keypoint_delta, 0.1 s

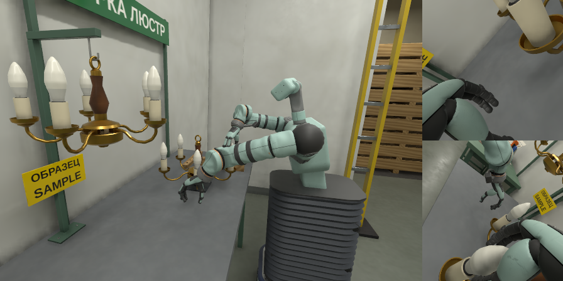R 104 287 978, 0 100 0, -70 0 -72, 44, tips 12 11 104, 20 67 106, 6 68 105. L -62 413 729, 0 100 0, 97 0 -26, 45, tips 12 -10 104, 20 -68 105, 6 -68 105. Base. Camera 498, 0 24 97, 100 -2 0

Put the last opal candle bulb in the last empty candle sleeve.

R500497500503501503496501497t499499500i501500500m500500500 L500500500504500499496500501t500499500i500500500m500500500 B500500500
